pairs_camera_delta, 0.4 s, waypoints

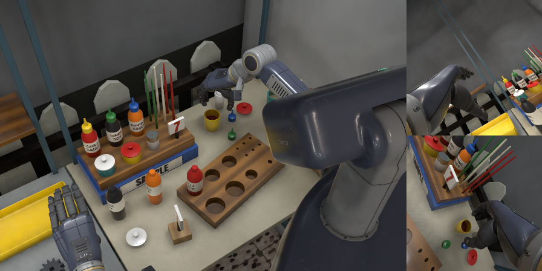R 41 -93 1332, 5 56 82, -93 -27 24, 59, tips 15 10 125, 24 84 125, 6 83 125, -10 40 66, -21 39 60. L -256 162 946, -35 -26 90, 20 92 35, 96, tips 15 12 123, 21 -106 124, 4 -106 125, -13 -107 122, -28 -104 102. Base. Camera 1070, 0 -66 -75

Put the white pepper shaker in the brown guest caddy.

R: position x=+7 y=-54 z=+76 rotation rx=+3.1 ry=+0.7 rz=-0.6 thumb thumb_x=+0 thumb_y=+0 thumb_z=+0 index index_x=+0 index_y=+0 index_z=+0 middle middle_x=+0 middle_y=+0 middle_z=+0 ring ring_x=+0 ring_y=+0 ring_z=+0 little little_x=+0 little_y=+0 little_z=+0 | L: position x=+0 y=+0 z=+0 thumb thumb_x=+0 thumb_y=+0 thumb_z=+0 index index_x=+0 index_y=+0 index_z=+0 middle middle_x=+0 middle_y=+0 middle_z=+0 | base forward=+0 left=+0 turn_left=+0.0
